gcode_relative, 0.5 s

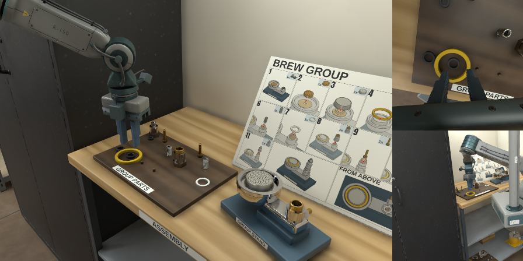R 460 320 69, 1 0 -100, 75 -66 1, 28. Camera 412 -429 468, 26 85 -45, 96 -29 0

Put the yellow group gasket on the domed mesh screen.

G91 G1 X-3.3 Y4.9 Z-7.3 A-0.1 B0.4 C0.8 S28.2
